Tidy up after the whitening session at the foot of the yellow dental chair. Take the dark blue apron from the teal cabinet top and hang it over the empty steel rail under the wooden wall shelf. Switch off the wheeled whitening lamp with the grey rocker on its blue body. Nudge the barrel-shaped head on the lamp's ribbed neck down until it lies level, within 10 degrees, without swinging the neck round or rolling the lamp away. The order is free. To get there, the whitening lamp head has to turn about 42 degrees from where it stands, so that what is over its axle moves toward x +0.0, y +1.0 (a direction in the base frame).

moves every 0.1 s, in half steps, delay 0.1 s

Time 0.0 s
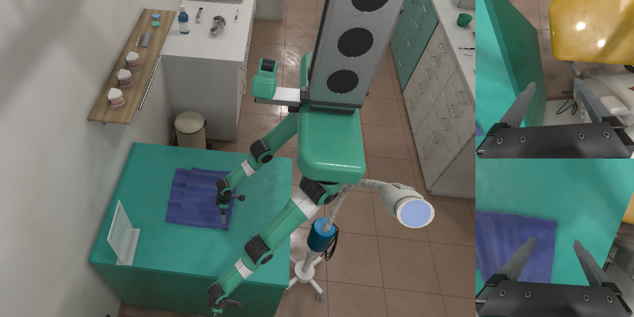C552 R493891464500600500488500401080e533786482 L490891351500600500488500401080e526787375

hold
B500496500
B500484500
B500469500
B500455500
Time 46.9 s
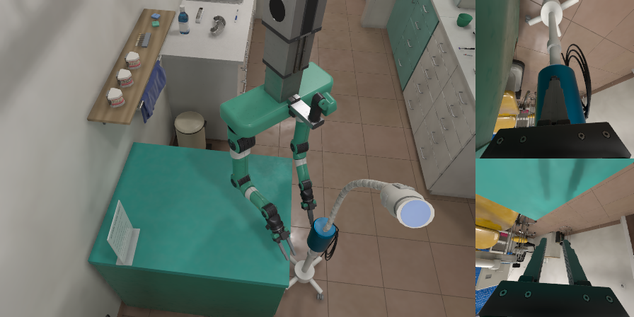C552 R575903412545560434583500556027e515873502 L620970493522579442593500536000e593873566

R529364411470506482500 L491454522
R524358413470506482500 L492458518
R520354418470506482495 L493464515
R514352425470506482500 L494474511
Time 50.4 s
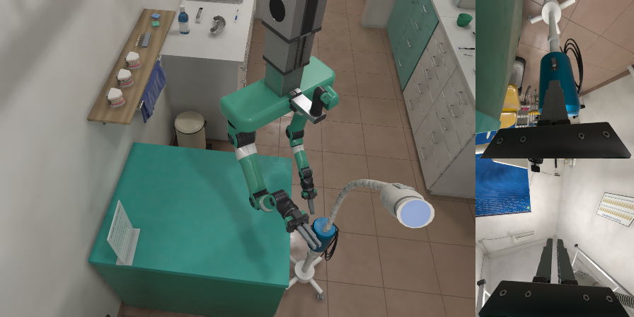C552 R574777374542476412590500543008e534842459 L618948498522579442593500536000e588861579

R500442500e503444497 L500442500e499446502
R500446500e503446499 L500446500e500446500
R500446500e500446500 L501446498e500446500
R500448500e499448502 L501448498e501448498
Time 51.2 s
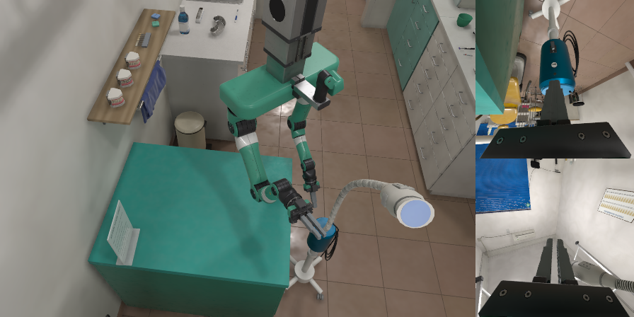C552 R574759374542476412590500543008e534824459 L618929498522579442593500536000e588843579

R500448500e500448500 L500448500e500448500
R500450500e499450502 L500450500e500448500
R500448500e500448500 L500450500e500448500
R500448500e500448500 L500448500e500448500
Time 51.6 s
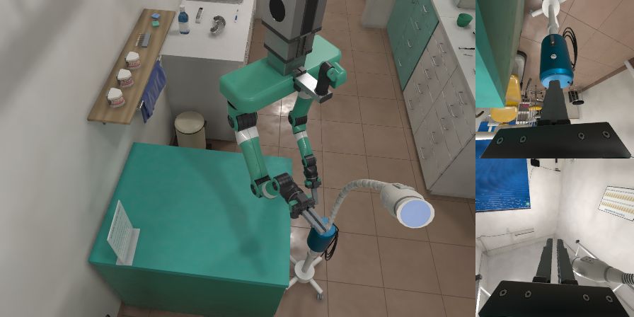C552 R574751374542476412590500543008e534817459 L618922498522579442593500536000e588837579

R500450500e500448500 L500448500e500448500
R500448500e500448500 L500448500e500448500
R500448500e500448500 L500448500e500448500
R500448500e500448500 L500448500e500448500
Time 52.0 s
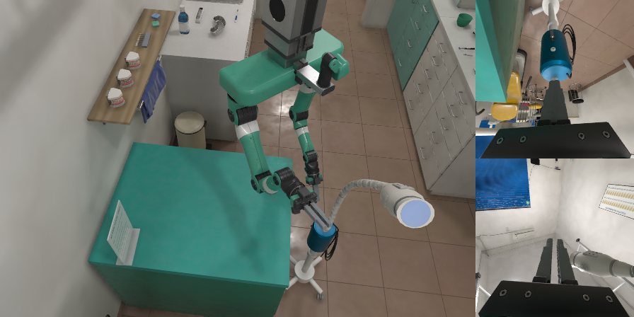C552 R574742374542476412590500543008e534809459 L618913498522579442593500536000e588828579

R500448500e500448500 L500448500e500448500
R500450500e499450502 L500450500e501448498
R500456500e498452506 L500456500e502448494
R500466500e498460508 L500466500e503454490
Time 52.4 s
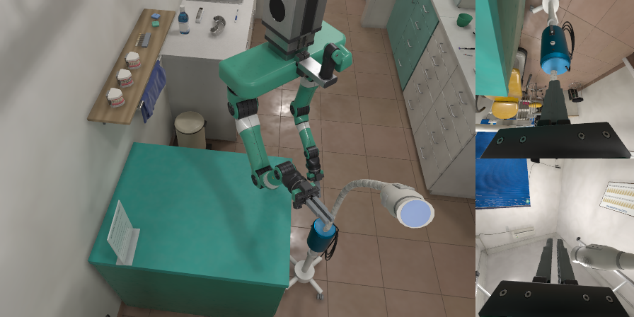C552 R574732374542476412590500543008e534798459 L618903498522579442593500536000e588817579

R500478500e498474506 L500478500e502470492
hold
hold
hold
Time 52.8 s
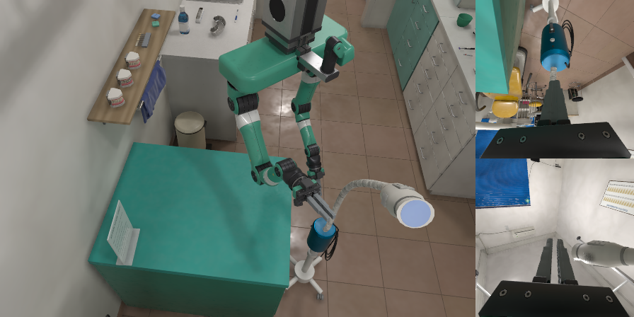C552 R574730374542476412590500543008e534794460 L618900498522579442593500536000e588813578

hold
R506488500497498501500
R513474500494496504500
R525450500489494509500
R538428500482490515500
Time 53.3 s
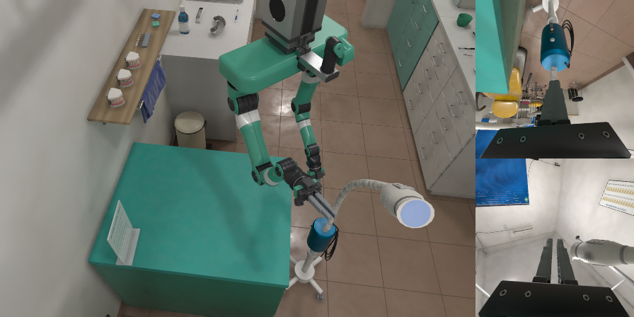C552 R576726374544474414590503544008e535792458 L618900498522579442593500536000e588813578

R552406502477486520500
R561390501474484523500
R565378502471482524500
R566376503469482525500
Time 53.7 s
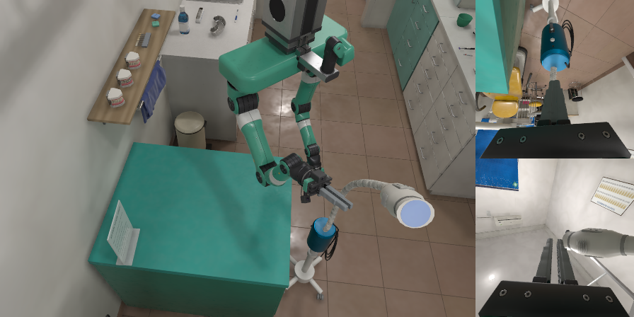C552 R586709374554468422584521550008e539781450 L618900498522579442593500536000e588813578

R568378503469482525500
R568384503473482525500
R573398503477484524500
R578418500484486522500
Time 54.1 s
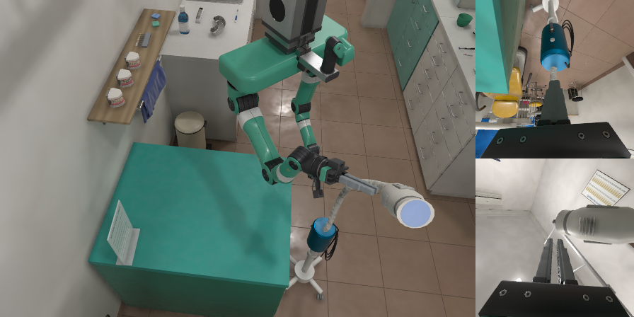C552 R596691374565465433575539553008e542768443 L618900498522579442593500536000e588813578

R585444496492490518500
R589468491498494514500
R584490488503498511500
R575506483505500510500
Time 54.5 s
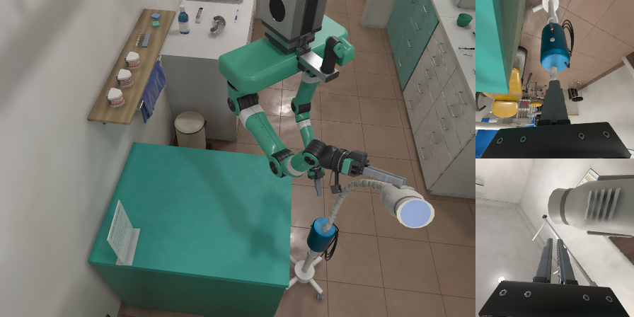C552 R611682374572469438568550554008e548752441 L618900498522579442593500536000e588813578

R557518479
R540528473507500504500
R521536469510500501500
R506540464513500500500
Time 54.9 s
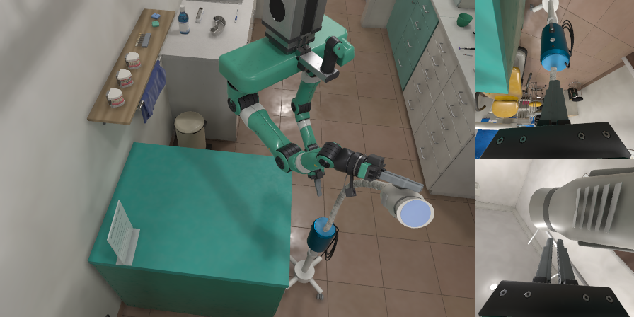C552 R620685369574474437566550557008e552746442 L618900498522579442593500536000e588813578

R496542461520500498500
R493546458527500496500
R493550458533500496500
R495552458535500495500
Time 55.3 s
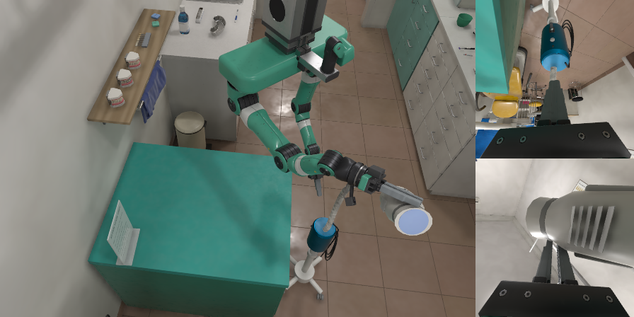C552 R620691363573480435566543562008e551745442 L618900498522579442593500536000e588813578

R494554460537500495500
R493556462537500495500
R495558465537500495500
R495560469537500495500
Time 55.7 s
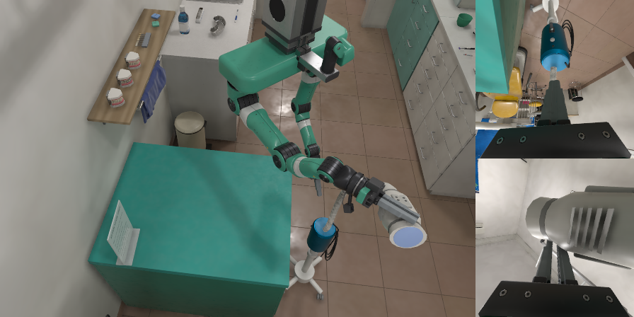C552 R619700356573492432567526569008e550742440 L618900498522579442593500536000e588813578

R497562472537500495500
R497560476537500497500
R496556480533500496500
R497548484528502497500
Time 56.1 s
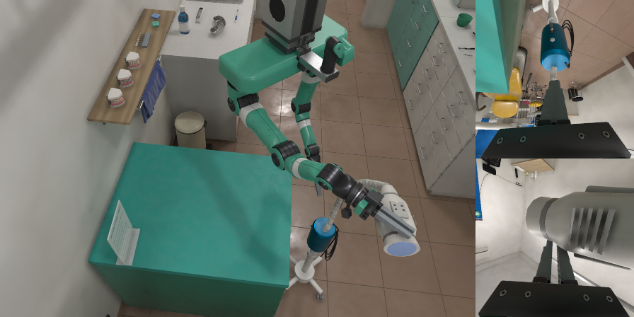C552 R618712351573507432567507574008e548738439 L618900498522579442593500536000e588813578

R497536489522502497500
R498526493515500499500
hold
hold
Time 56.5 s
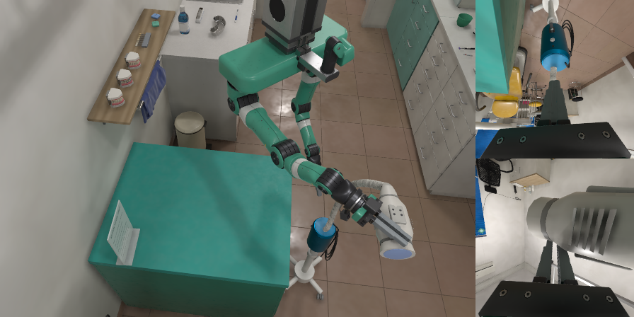C552 R618717350573513433568498574008e547736439 L618900498522579442593500536000e588813578

R500502500
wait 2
R500494500
R498486499 L500500500500500500512
R489472501
R479462501497500497509 L500500500500500500526
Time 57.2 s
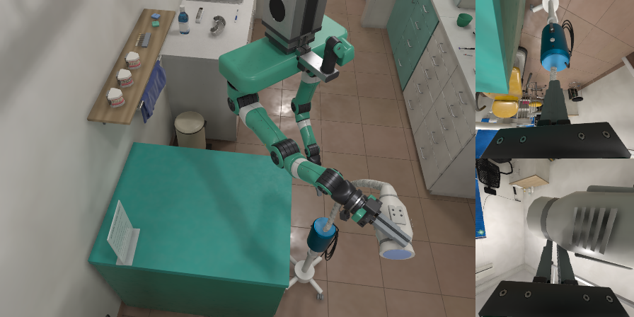C552 R618717350573513433568498574008e547735439 L618900498522579442593500536002e588813578

R456460505492500491500
R434462508486500485522 L500500500500500500520
R408474512482500479500
R388488516478500476525 L500500500500500500521
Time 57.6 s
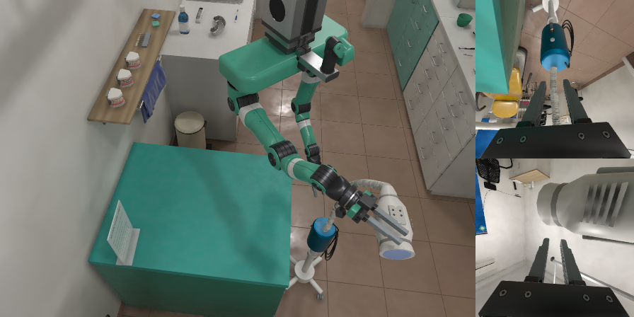C552 R610709350574506433568498574030e542743437 L618900498522579442593500536046e588813578

R376506518478500476500
R376520520478498476535 L500500500500500500520
R384528519483498482500
R400532516486498485500
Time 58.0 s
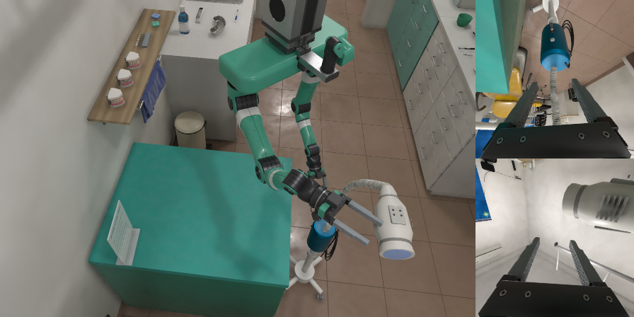C552 R592710353573490433568498574069e533758436 L618900498522579442593500536077e588813578

R425526511490500491500
R449520508494500494500
R471510505
R487504502499500497500
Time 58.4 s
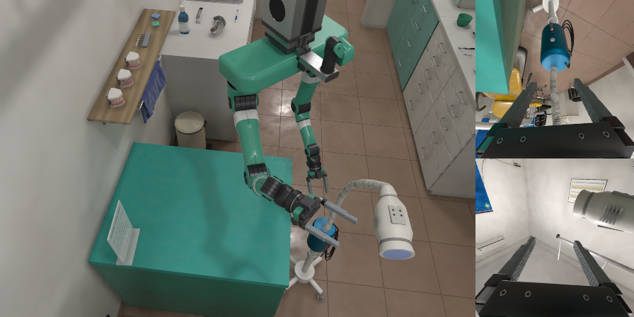C552 R578714355572481434567498574079e524769438 L618900498522579442593500536080e588813578

hold
hold
hold
hold
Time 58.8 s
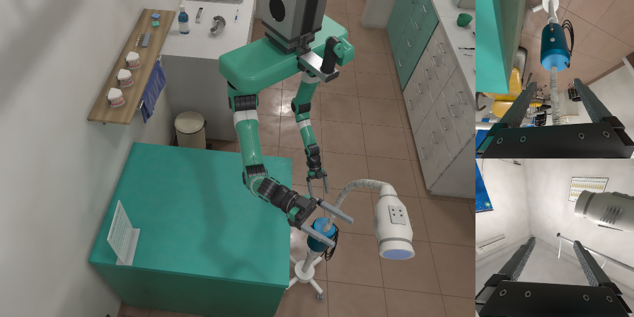C552 R576715355572479434567498574079e523770438 L618900498522579442593500536080e588813578

hold
hold
hold
hold
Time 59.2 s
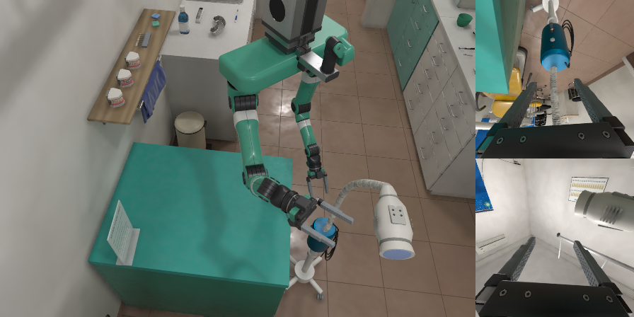C552 R576715355572479434567498574079e523770438 L618900498522579442593500536080e588813578

hold
hold
hold
hold
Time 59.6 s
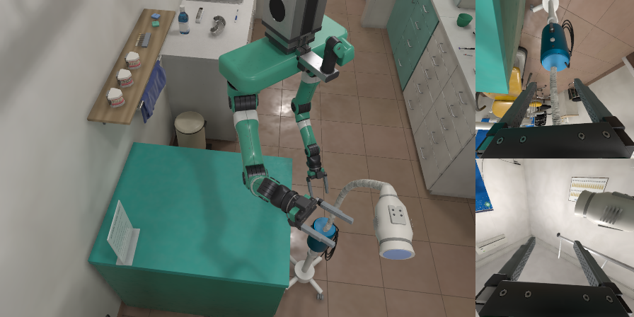C552 R576715355572479434567498574079e523770438 L618900498522579442593500536080e588813578

done
